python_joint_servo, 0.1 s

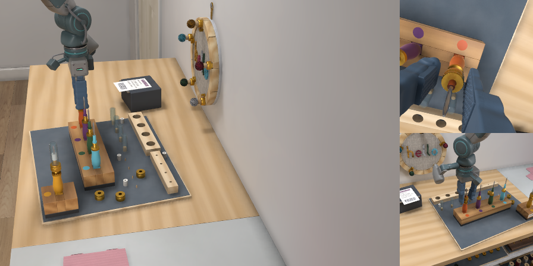R joints -42 40 104 0 36 29, 436 368 134, 0 0 -100, -23 97 0, 33. Torso joints 249. Base. Camera 625 -1000 822, 11 86 -51, 99 -10 4
arm.servo_j([-0.738, 0.693, 1.813, -0.007, 0.632, 0.510])
arm.gripper.move(0.033)
torso.move(0.249)
base.move(0.000, 0.000, 0.000)

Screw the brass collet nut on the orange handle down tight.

arm.servo_j([-0.741, 0.680, 1.838, -0.006, 0.619, 0.023])
